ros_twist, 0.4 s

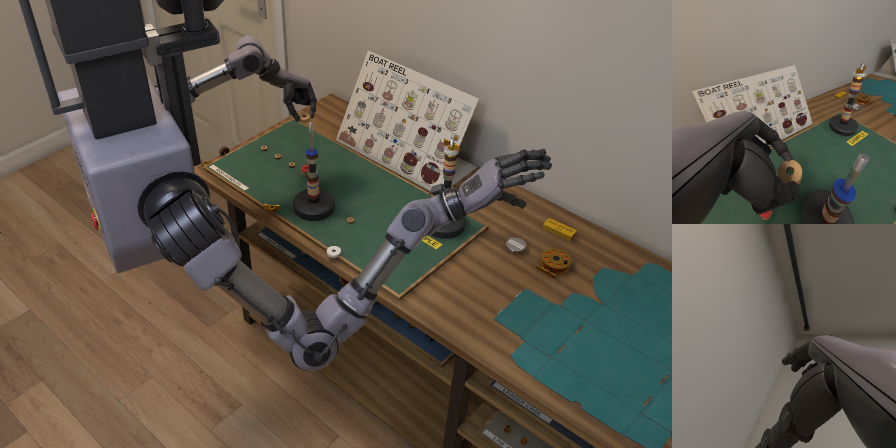R 684 -318 495, 92 -36 -18, 16 -9 98, 96, tips 15 -12 123, 26 105 124, 5 106 125, -16 106 122, -40 102 103. L 528 419 270, 0 -49 -87, -99 -11 6, 13, tips 14 -26 124, 22 -65 126, 5 -45 63, -12 -42 56, -28 -40 51. Base. Camera -134 -1170 1369, 32 68 -66, 90 -44 -1

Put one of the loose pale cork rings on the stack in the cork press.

right_twist: {linear: {x: 0.000, y: 0.000, z: 0.000}, angular: {x: 0.00, y: 0.00, z: 0.00}}
right_gripper: {position: 0.096}
right_thumb: {thumb_x: 0.000, thumb_y: 0.000, thumb_z: 0.000}
right_index: {index_x: 0.000, index_y: 0.000, index_z: 0.000}
right_middle: {middle_x: 0.000, middle_y: 0.000, middle_z: 0.000}
right_ring: {ring_x: 0.000, ring_y: 0.000, ring_z: 0.000}
right_little: {little_x: 0.000, little_y: 0.000, little_z: 0.000}
left_twist: {linear: {x: -0.031, y: -0.101, z: 0.121}, angular: {x: 0.01, y: -0.02, z: 0.02}}
left_gripper: {position: 0.000}
left_thumb: {thumb_x: 0.000, thumb_y: 0.000, thumb_z: 0.000}
left_index: {index_x: 0.000, index_y: 0.000, index_z: 0.000}
left_middle: {middle_x: 0.000, middle_y: 0.000, middle_z: 0.000}
left_ring: {ring_x: 0.000, ring_y: 0.000, ring_z: 0.000}
left_little: {little_x: 0.000, little_y: 0.000, little_z: 0.000}
cmd_vel: {linear: {x: 0.000, y: 0.000}, angular: {z: 0.000}}
